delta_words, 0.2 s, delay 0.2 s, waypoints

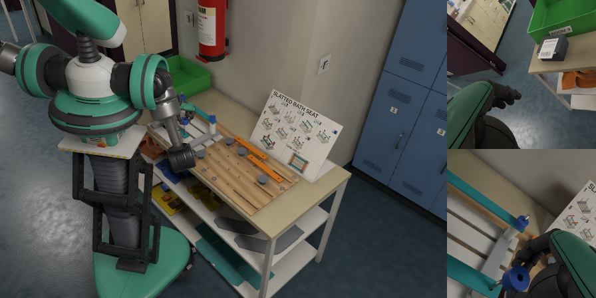R -167 1010 1401, -3 100 3, 76 0 65, 26, tips 15 25 124, 25 65 126, 6 66 125, -11 43 57, -22 42 51. L -754 889 1510, 0 100 -1, -17 0 -99, 96, tips 15 12 123, 21 -106 124, 4 -106 125, -13 -107 122, -28 -104 102. Base. Camera 1220, 1 65 76, 100 -2 0

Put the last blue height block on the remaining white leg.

R left 8 down 14 away 6 tipaway 0 close 14t502511498i499493498m500498499r500500500l500500500 L up 1 tipaway 0 B500500500
